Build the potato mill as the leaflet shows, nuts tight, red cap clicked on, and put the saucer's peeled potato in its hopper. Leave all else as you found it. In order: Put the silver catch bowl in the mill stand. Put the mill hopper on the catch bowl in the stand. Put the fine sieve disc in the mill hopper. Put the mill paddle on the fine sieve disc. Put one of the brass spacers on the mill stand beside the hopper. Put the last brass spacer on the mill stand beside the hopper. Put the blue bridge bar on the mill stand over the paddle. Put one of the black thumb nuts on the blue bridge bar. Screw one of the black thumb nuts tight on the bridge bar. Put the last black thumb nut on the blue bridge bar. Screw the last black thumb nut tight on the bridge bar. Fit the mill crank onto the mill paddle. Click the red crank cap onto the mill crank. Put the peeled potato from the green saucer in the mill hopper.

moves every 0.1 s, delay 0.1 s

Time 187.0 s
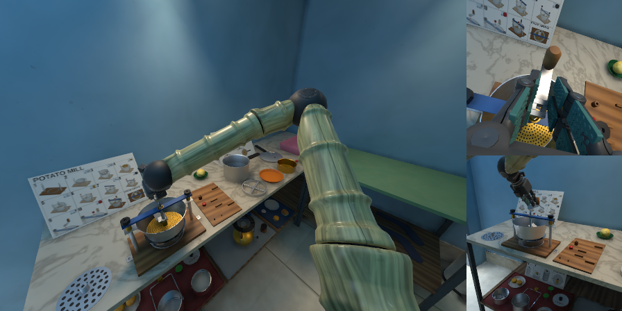C526 R419604376453570554576500565021e554521374

R502504499
R501505499
R500505499
R499505500
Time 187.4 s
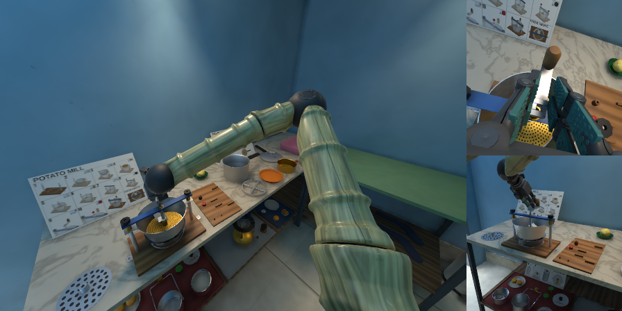C526 R420606376453570555576501565021e554522374

R500505500
R500505499
R500505499
R499506500
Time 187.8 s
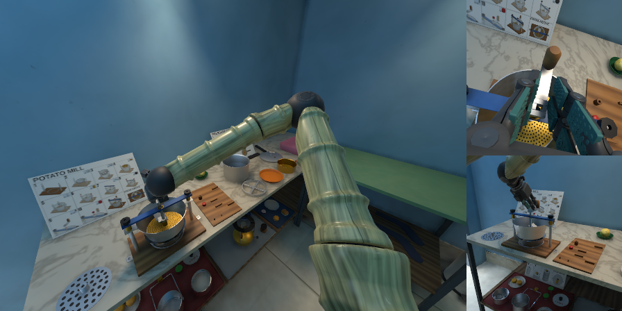C526 R420608376453570555576501565021e554523375

R500506500
R500505500
R500505500
R499506500
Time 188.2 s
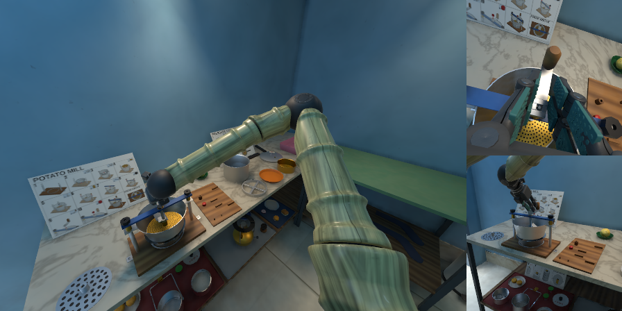C526 R420611376453570555576501565021e553524376

R499506500
R500504500501500501500
R500500500500500500500
hold
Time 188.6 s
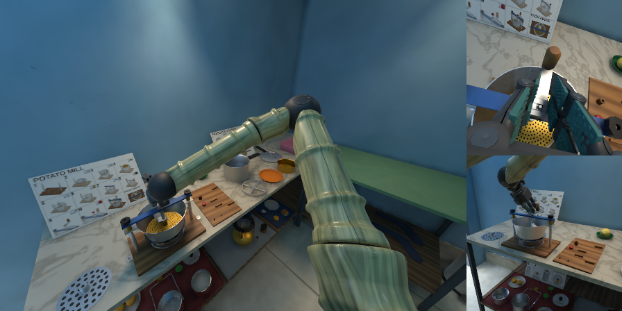C526 R420612376453569555576501565021e553525377

R499500500
hold
hold
hold
R499500500500500500522
